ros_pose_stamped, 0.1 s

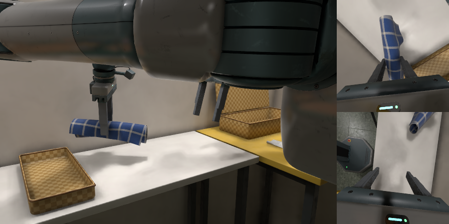R 594 -123 150, 0 26 -97, 100 -2 0, 100. L 734 194 116, 18 -6 -98, -82 54 -18, 51. Base. Camera -124 472 363, 83 -51 -21, -52 -85 0
right_pose: {position: {x: 0.5941, y: -0.1225, z: 0.1498}, orientation: {x: -0.706, y: -0.696, z: -0.093, w: 0.093}}
right_gripper: {position: 0.0999}
left_pose: {position: {x: 0.7339, y: 0.1936, z: 0.1155}, orientation: {x: -0.472, y: 0.876, z: -0.068, w: 0.067}}
left_gripper: {position: 0.0512}
base: {forward: 0.0000, left: 0.0000, turn_left: 0.000}

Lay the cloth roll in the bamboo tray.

right_pose: {position: {x: 0.5941, y: -0.1226, z: 0.1497}, orientation: {x: -0.706, y: -0.696, z: -0.094, w: 0.093}}
left_pose: {position: {x: 0.7188, y: 0.2207, z: 0.1223}, orientation: {x: -0.382, y: 0.921, z: -0.055, w: 0.053}}
left_gripper: {position: 0.0399}
base: {forward: 0.0002, left: 0.0000, turn_left: 0.000}
